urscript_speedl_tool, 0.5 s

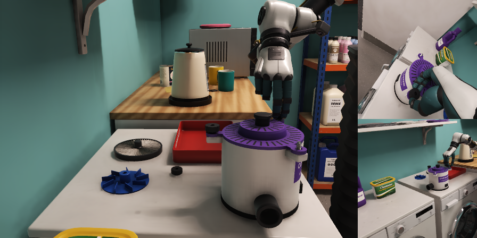R 215 181 662, 0 100 1, -24 1 -97, 22, tips 16 28 124, 24 65 125, 6 66 125, -10 41 57, -21 41 52. Base. Camera 354, -1 28 96, 100 3 0

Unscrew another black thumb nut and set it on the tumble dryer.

speedl(in_tool([0.001, 0.001, 0.000, -0.01, 0.00, 1.25]), a=5)
rq_move(164)
set_thumb([-0.002, -0.014, 0.002])
set_index([0.001, 0.013, 0.001])
set_middle([0.000, 0.010, 0.001])
set_ring([0.000, -0.002, 0.013])
set_little([-0.001, -0.003, 0.013])
set_base([0.000, 0.000, 0.000])
